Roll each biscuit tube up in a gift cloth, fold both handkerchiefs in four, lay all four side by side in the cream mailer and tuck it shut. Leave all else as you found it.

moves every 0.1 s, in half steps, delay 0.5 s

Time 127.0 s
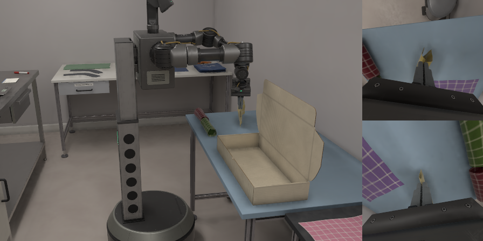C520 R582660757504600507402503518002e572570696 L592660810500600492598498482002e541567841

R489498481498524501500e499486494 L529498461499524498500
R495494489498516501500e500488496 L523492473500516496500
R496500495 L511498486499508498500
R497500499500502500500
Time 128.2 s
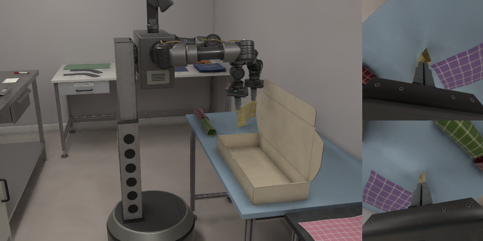C520 R578658747508600503417505555002e572566689 L608658791500600491583495445002e544574806

hold
hold
hold
hold
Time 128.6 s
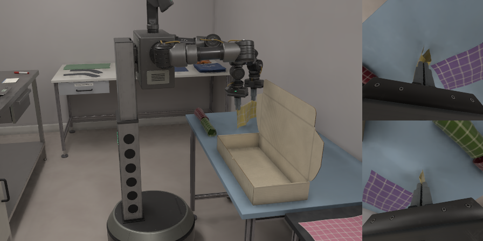C520 R578658747508600503417505555002e572566689 L607658791500600491583495445002e544574806

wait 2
R496502502499500498500 L495504504499500498500
R492508506 L492510506
R485514511498500496500 L485514511498500496500
R480520513495500493500 L480520513498500494500
R474526516494500492500 L477524517494500492500
R471530519493500490500 L473530518493500490500
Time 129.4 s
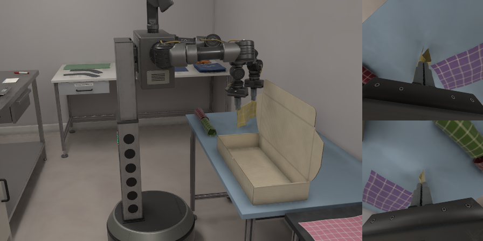C520 R578658747508600503417505555002e572566689 L607658791500600491583495445002e544574806

R469532520493500490500e493508555 L469532520493500490500
R469534520493500490500 L469534520493500490500
R469534520493500490500e489506570 L469534520492500491500
R469536520493500490500 L469534520491500489500
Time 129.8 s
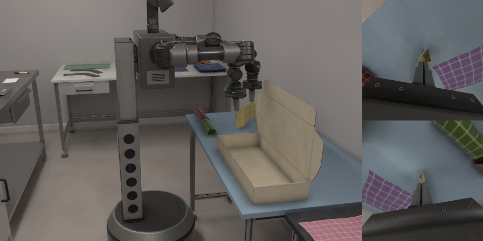C520 R575661748511599502417508555002e572567692 L605661793502599490583493445002e544572815

R469536520493500488500 L468536521493500488500
R467536519492500491500 L468536521493500488500
R468534521493500490500 L468536521493500490500
R469534520493500488500e473520573 L469534520493500490500
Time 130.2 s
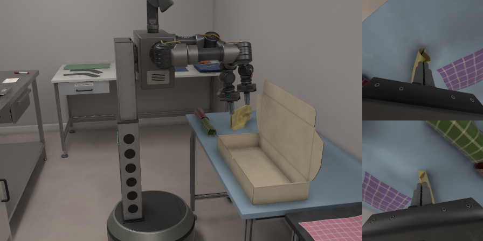C520 R569668753518598497418517555002e570571706 L599668797510598485582483445002e542574838

R469536520493500488500e466508582 L469534520493500488500
R468534521493500488500 L468536521493500488500
R468534521493500490500 L468536521492500491500
R470532517493500490500 L471534519492500491500
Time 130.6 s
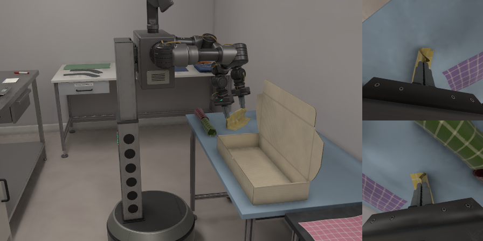C520 R562675757525596491419526553002e567576720 L592676802518596480581474447002e537579851

R477526512494500492500 L478526514494500492500
R484518509 L482518510497500493500
R492510506498500496500
L496504502
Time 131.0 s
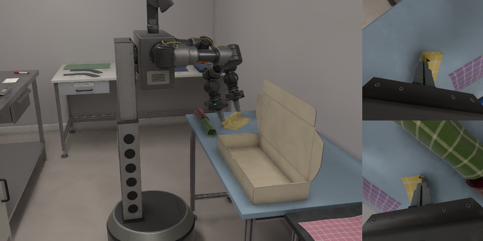C520 R557682761532594487422534552002e562579732 L587682805524594476579466448002e533584860

hold
hold
L500500500
hold
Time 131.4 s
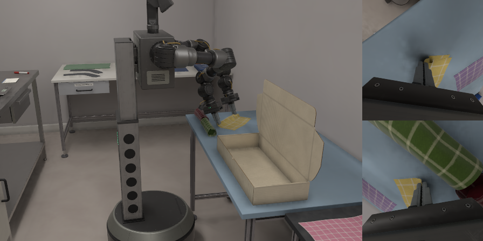C520 R552687764537591484424540551002e556585740 L582687808530591472576460450002e528589867

hold
hold
R498500501 L496500502e502494499
L493500505
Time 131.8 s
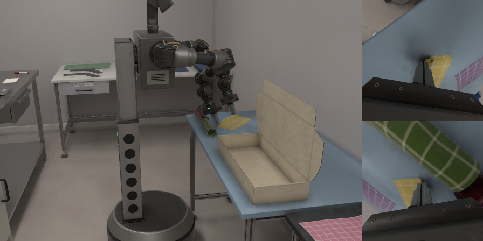C520 R552688764538591484424541551002e555585741 L581688809530591472576459450002e527589868

R496500502 L492498506
R496500502 L488500507
R496500502 L488500507
R496500502 L490500507
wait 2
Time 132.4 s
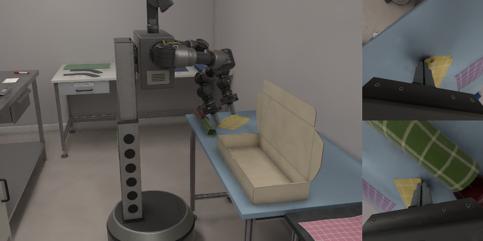C520 R552688764538591484424541551002e555586742 L580688809530591472576459450002e527588868

hold
R497500499500500500510 L498500501500502500510
R498500501500500500508 L498500501500502500508
R496500502 L496500502500500500500
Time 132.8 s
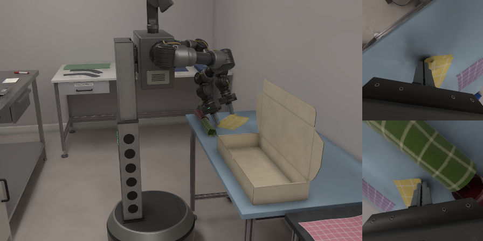C520 R551688765538591484424541551002e555586742 L579688811530591472576459450002e526588870

R494498502500500500503 L494498502500500500505
R494488502 L493490503
R496478502500500500504 L495480504500500500508
R499468503 L494470502500498500500
R503464501501498502500 L494464502501496502500
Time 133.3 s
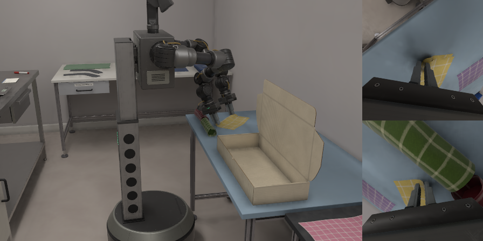C520 R551688765538591484424541551011e554586742 L578688811530591472576459449010e526588870

R513466499501488506500 L494464501500488504500
R523472499501478508504 L494472496501480508504
R532478499502472510500e531460456 L492476492500474511500
R537480499505468511500 L493480490501470513500
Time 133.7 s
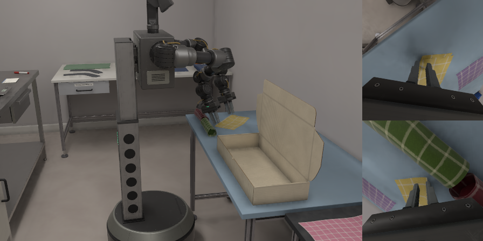C520 R550685765538591484424541550018e554584743 L577685812530591472576459449018e525587872

R537480499506466513500 L492480492501468513500
R535480500506466513504 L492480491501468513504
R534480498505466511500 L492480491501468513500e518478477
R536482497505466511500 L492480491502466514500
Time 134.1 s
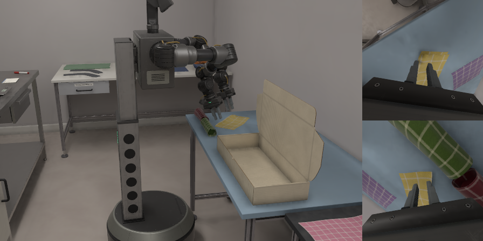C520 R553679765536593488418537543022e558578739 L576679811529592475582462457022e525583873

R536480497503466512500 L491480493502466514500
R536480497504468514503 L492480491501468513504
R535480500506468513500 L490482491501468513500
R534480498505468511500 L492482491501468513500
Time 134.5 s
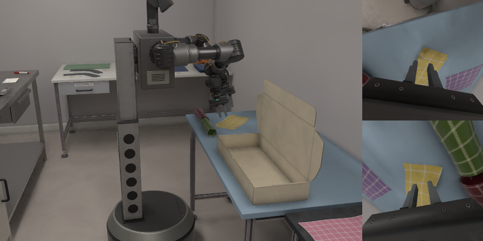C520 R561674765529596500406528521026e565570724 L574674809525595482593471479026e528579869

R528484499504472509500 L492484492503474512500
R521488498503478507500 L493488494501480508500
R513494499502488504500 L497492499500488504500
hold
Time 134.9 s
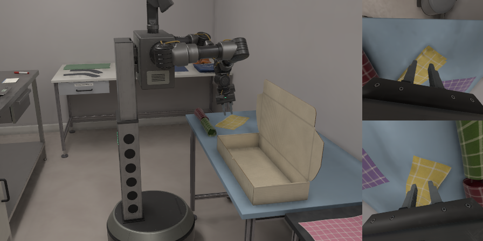C520 R567671765520598507402520502029e568567715 L572671808521597488598479498030e531576865

hold
hold
hold
R503504503499492503500 L499504492501492502500
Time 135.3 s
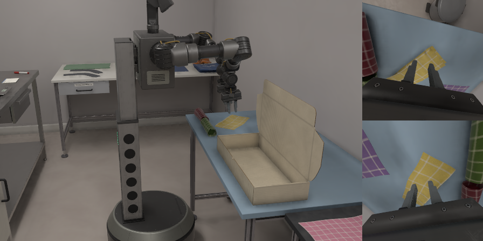C520 R573668764513598513402515485029e570565706 L571668807516598492598485515030e533574861

R508508508499484503503 L496508486499484503500
R514510511500476504500e499500507 L495512478496476502500
R518512512498470505500 L494514476494470502500
R520514515498466505500 L493514473495466504500
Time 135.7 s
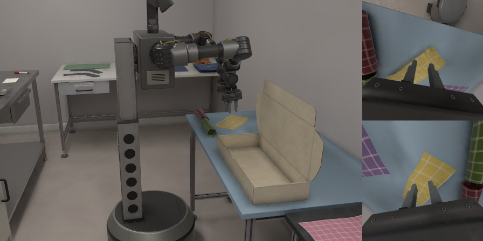C520 R573668764513598513402515484029e570565705 L571668807515598492598486516030e533574861

R518516516499464507500 L494514472495466504503
R517514514499466507500 L494514472494466502500
R519514514500466504500 L493516473494466502500
R520516515500466504500 L493516473495466504500e508512479
